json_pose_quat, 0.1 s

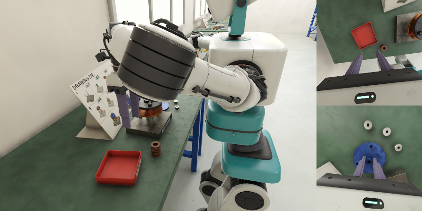R 434 -251 866, 0 0 -100, -83 55 0, 28. L 365 240 1066, 0 0 -100, -6 -100 0, 54. Base. Camera 112 724 1394, 28 -84 -47, -96 -29 -5
{"right": {"position": [0.434, -0.251, 0.866], "rotation": [0.000, 0.472, -0.882, 0.000], "gripper": 0.028}, "left": {"position": [0.365, 0.240, 1.066], "rotation": [0.000, 1.000, -0.031, -0.001], "gripper": 0.054}, "base": [0.000, 0.000, 0.000]}

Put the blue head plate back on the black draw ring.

{"right": {"position": [0.434, -0.251, 0.874], "rotation": [0.000, 0.473, -0.881, 0.001], "gripper": 0.001}}
